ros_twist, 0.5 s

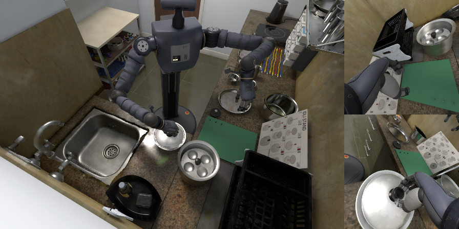R 493 -168 103, 0 0 -100, 0 100 0, 30, tips 15 25 124, 22 72 126, 4 68 125, -13 64 122, -27 66 109. L 540 210 306, 1 0 -100, -98 18 -1, 46, tips 15 -17 125, 24 -77 125, 7 -77 126, -10 -40 66, -21 -39 60. Base. Camera 1011 -303 1028, -56 16 -81, 26 96 1

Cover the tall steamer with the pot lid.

right_twist: {linear: {x: 0.000, y: 0.000, z: 0.000}, angular: {x: 0.00, y: 0.00, z: 0.00}}
right_gripper: {position: 0.015}
right_thumb: {thumb_x: 0.000, thumb_y: 0.000, thumb_z: 0.000}
right_index: {index_x: 0.000, index_y: 0.000, index_z: 0.000}
right_middle: {middle_x: 0.000, middle_y: 0.000, middle_z: 0.000}
right_ring: {ring_x: 0.000, ring_y: 0.000, ring_z: 0.000}
right_little: {little_x: 0.000, little_y: 0.000, little_z: 0.000}
left_twist: {linear: {x: -0.001, y: 0.001, z: -0.001}, angular: {x: 0.01, y: -0.01, z: 0.00}}
left_gripper: {position: 0.046}
left_thumb: {thumb_x: 0.000, thumb_y: 0.000, thumb_z: 0.000}
left_index: {index_x: 0.000, index_y: 0.000, index_z: 0.000}
left_middle: {middle_x: 0.000, middle_y: 0.000, middle_z: 0.000}
left_ring: {ring_x: 0.000, ring_y: 0.000, ring_z: 0.000}
left_little: {little_x: 0.000, little_y: 0.000, little_z: 0.000}
cmd_vel: {linear: {x: 0.000, y: 0.000}, angular: {z: 0.000}}
